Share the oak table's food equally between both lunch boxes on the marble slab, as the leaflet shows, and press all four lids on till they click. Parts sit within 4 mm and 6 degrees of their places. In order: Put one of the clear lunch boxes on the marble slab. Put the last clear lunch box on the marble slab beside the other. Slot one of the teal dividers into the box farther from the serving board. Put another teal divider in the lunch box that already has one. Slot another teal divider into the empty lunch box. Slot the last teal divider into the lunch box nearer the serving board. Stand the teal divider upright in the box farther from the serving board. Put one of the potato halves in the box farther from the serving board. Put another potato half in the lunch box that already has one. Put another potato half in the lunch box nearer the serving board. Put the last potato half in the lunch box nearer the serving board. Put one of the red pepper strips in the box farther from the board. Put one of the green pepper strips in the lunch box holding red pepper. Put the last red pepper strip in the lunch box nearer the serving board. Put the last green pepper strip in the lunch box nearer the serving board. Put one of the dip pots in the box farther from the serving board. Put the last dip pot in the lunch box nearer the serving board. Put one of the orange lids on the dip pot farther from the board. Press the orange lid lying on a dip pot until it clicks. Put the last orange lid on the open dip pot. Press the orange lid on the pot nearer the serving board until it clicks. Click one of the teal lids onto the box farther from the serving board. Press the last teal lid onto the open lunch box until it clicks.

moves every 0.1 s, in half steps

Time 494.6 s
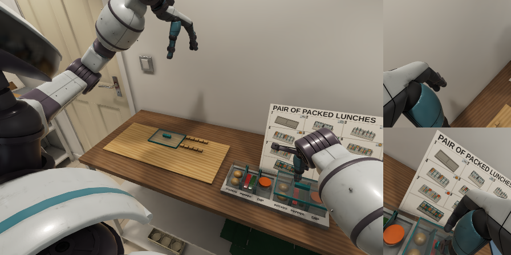C535 R585645382502600504556496583009t522537653i523578655m509555592e576586241 L490557470500600500433500426119t522514652i530370654m506370654e383576462

R415494568500498500500e513516572
R410502572e512518582
R410500572e510520587
R408502569e506524592
R408500569499498498500e504522596
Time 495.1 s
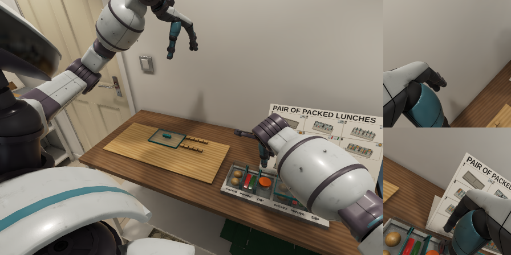C535 R564645399502600504555496583009t522537653i523578655m509555593e578591262 L490558471500600500433500426119t522514652i530370654m506370654e383576462

R409498571e499520599
R409500571e495520601
R410498572e490518604
R409502571500498500500e486518604
R409502571e479518606
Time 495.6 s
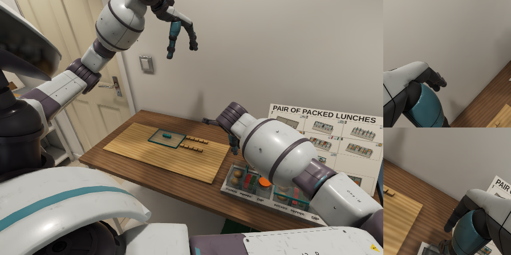C535 R538645419502600503554496584009t522537653i523578655m509555593e577596289 L489557471500600500433500426119t522514652i530370654m506370654e383576462

R408500569e475516606
R409500571e468514606
R409500571e462512604
R409498571e459510604
R408500569e454510602
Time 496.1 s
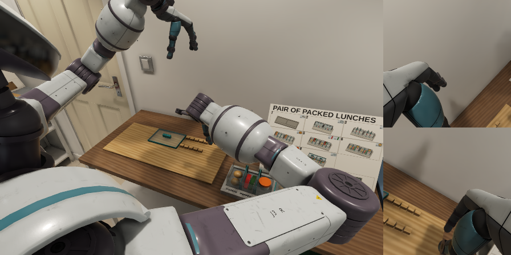C535 R513645438502600503554496584009t522537653i523578655m509555593e568600317 L489558471500600500433500426119t522514652i530370654m506370654e383576462

R409500571500498500500e450508600
R410498572e444504597
R408502569e439506593
R408500569e435504590
R409500571e431502588
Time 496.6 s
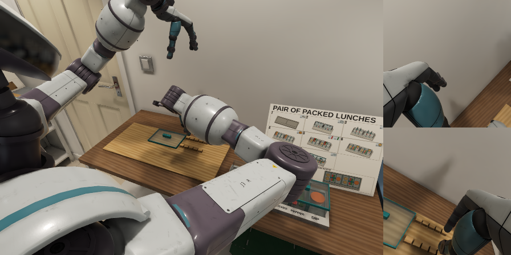C535 R489645456502600502553497585009t522537653i523578655m509555593e553601342 L489557471500600500433500426119t522514652i530370654m506370654e383576462

R411500570e427500584
R409500571e423498579
R408504569e420498576
R412516567e420498569
R419528563e429478564
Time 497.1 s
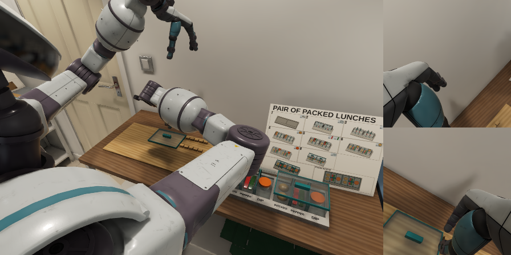C535 R466647475502600502553497585009t522537653i523578655m509555593e532600363 L489557471500600500433500426119t522514652i530370654m506370654e383576462

R437546550e442484547
R460560534e455510527
R480570517e472532508
R494566506e483548494
R502540499e494540490
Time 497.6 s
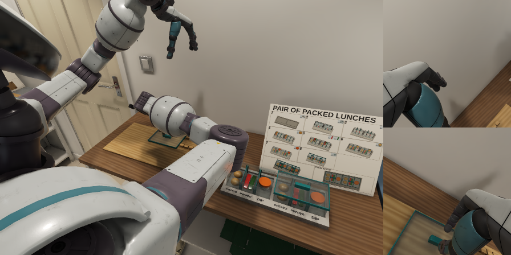C535 R458662481502600502553497585009t522537653i523578655m509555593e520603370 L490557471500600500433500426119t522514652i530370654m506370654e383576462

R502516499
hold
hold
hold
hold
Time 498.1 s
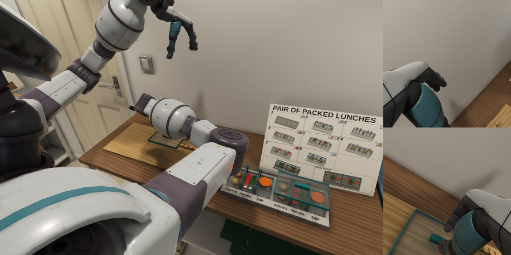C535 R458663481502600503553496585009t522537653i523578655m509555593e520606369 L489557471500600500433500426119t522514652i530370654m506370654e383576462

R502514499
R502526499
R500532500
R500528500
R499518498
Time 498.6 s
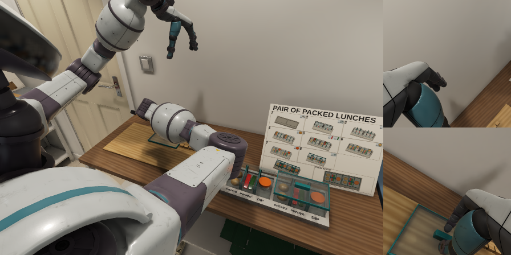C535 R458669481502600503553496585008t522537653i523578655m509555593e519609369 L489557471500600500433500426119t522514652i530370654m506370654e383576462

hold
R500502500
Rt500504500i501495500
Rt500505500i501494500
Ri501494500
Rt500506500i501494500
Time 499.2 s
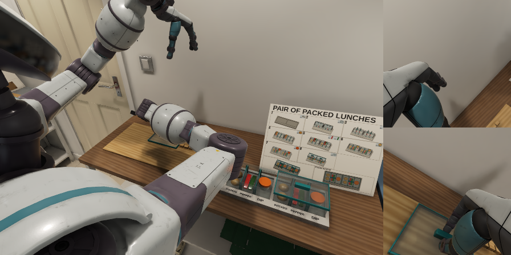C535 R458669481502600503553496585003t522541654i524574656m509555593e519610368 L489557471500600500433500426119t522514652i530370654m506370654e383576462

Rt500506500i500499500
Rt500502499i500497499
Rt500506498i501492498m500500499
Rt501511496i502486496m500499496
Rt501515495i503483494
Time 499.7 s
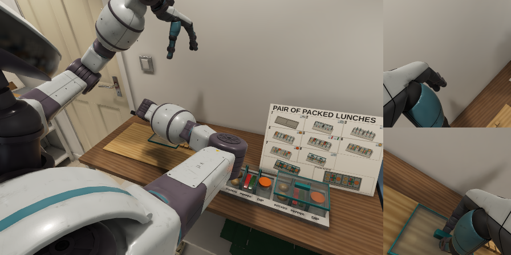C535 R458669481502600503553496585000t522542653i524572656m509554591e519610368 L489557471500600500433500426119t522514652i530370654m506370654e383576462

Rm500500496
Rt501516495m500500496
Rt501515496m500500496
Ri502484495m500500496
hold
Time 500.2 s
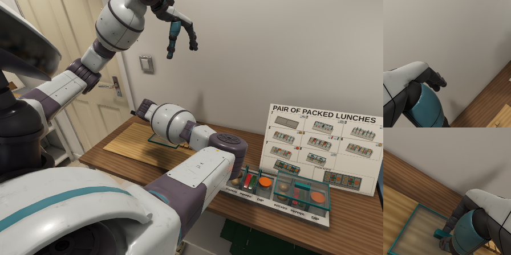C535 R458669481502600503553496585000t522543653i525572655m509554585e519610368 L489557471500600500433500426119t522514652i530370654m506370654e383576462

Rm500500496
R500484500
R500454500m500500496e508474505
R501424502e511458510
R500408500e511452510
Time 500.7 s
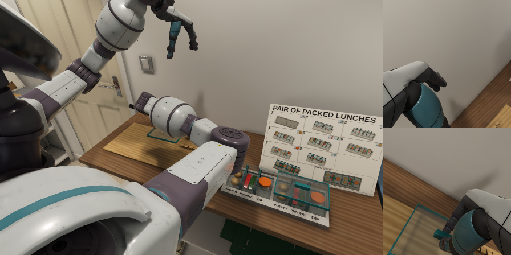C535 R458658481502600504553496585000t521543654i524571656m509554580e521605369 L490557471500600500433500426119t522514652i530370654m506370654e383576462

R507410491m500502498e518458503
R523414479e534454494
R545438462e555454479
R563464446e573468459
R576486436e577490442
